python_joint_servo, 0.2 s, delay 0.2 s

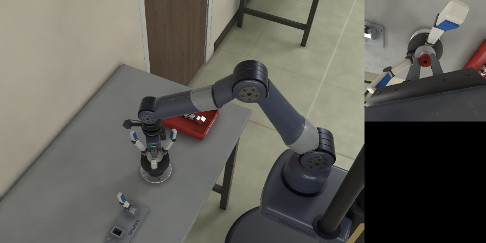R joints -19 47 67 0 66 164, 572 176 128, 0 0 -100, 57 -82 0, 27. Torso joints 542. Camera 91 885 1315, 29 -57 -77, -89 -46 0
arm.servo_j([-0.331, 0.820, 1.175, -0.001, 1.145, 2.867])
arm.gripper.move(0.027)
torso.move(0.542)

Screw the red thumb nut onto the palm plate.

arm.servo_j([-0.332, 0.821, 1.173, -0.001, 1.147, 2.866])
arm.gripper.move(0.042)
